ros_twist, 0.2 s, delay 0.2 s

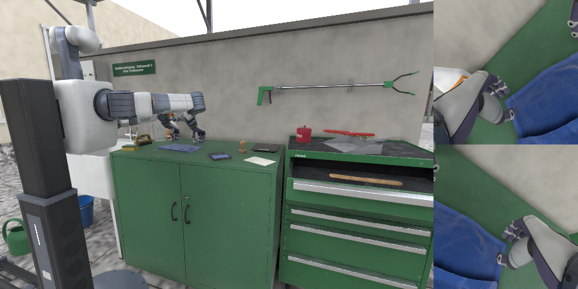R 740 -186 44, 3 0 -100, 99 -16 3, 34, tips 15 22 124, 21 72 125, 4 71 125, -12 71 122, -28 74 109. L 769 19 45, 3 -1 -100, -99 16 -3, 35, tips 15 -22 124, 21 -72 125, 4 -72 125, -12 -72 122, -27 -74 109. Base. Camera -532 -837 340, 91 36 -22, 36 -93 -2

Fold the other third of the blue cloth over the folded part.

right_twist: {linear: {x: 0.002, y: -0.001, z: -0.042}, angular: {x: -0.04, y: -0.01, z: 0.00}}
right_gripper: {position: 0.034}
right_thumb: {thumb_x: 0.000, thumb_y: 0.000, thumb_z: 0.000}
right_index: {index_x: 0.000, index_y: 0.000, index_z: 0.000}
right_middle: {middle_x: 0.000, middle_y: 0.000, middle_z: 0.000}
right_ring: {ring_x: 0.000, ring_y: 0.000, ring_z: 0.000}
right_little: {little_x: 0.000, little_y: 0.000, little_z: 0.000}
left_twist: {linear: {x: 0.002, y: 0.000, z: -0.041}, angular: {x: 0.00, y: 0.00, z: 0.00}}
left_gripper: {position: 0.035}
left_thumb: {thumb_x: 0.000, thumb_y: 0.000, thumb_z: 0.000}
left_index: {index_x: 0.000, index_y: 0.000, index_z: 0.000}
left_middle: {middle_x: 0.000, middle_y: 0.000, middle_z: 0.000}
left_ring: {ring_x: 0.000, ring_y: 0.000, ring_z: 0.000}
left_little: {little_x: 0.000, little_y: 0.000, little_z: 0.000}
cmd_vel: {linear: {x: 0.000, y: 0.000}, angular: {z: 0.00}}
